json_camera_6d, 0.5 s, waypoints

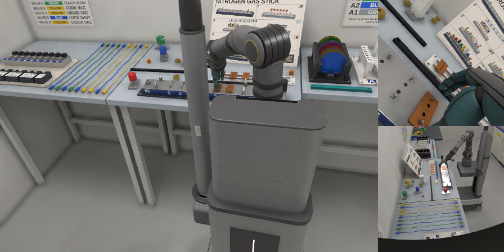R 119 -175 1182, 10 76 64, 28 -64 72, 68, tips 13 -2 104, 18 79 105, 3 79 106. Base. Camera 1509, -9 -78 -62
{"arm": {"position": [0.119, -0.175, 1.182], "rotation": [-0.956, -0.102, 0.275, 0.275, -0.636, 0.721], "gripper": 0.068, "thumb": [0.013, -0.002, 0.104], "index": [0.018, 0.079, 0.105], "middle": [0.003, 0.079, 0.106]}, "base": [0.000, 0.000, 0.000]}

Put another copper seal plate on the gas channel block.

{"arm": {"position": [0.294, -0.241, 1.248], "rotation": [-0.956, -0.102, 0.274, 0.275, -0.636, 0.721], "gripper": 0.067, "thumb": [0.013, 0.000, 0.104], "index": [0.018, 0.079, 0.105], "middle": [0.003, 0.079, 0.106]}, "base": [0.000, 0.000, 0.000]}
